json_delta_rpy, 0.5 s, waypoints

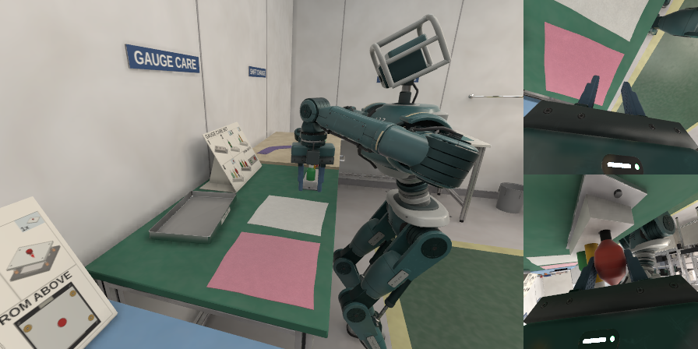R 307 -310 931, -40 72 -57, -87 -49 -1, 48. L 360 331 1051, 1 -1 -100, -100 0 -1, 41. Base. Camera 398 1014 1324, 14 -93 -33, -99 -14 -1

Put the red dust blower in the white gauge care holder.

{"right": {"position": {"x": 0.1, "y": 0.1, "z": -3.0}, "grip": 0.34}, "left": {"position": {"x": 0.1, "y": -0.1, "z": 0.1}}, "base": {"forward": -0.1, "left": 0.0, "turn_left": 0.0}}
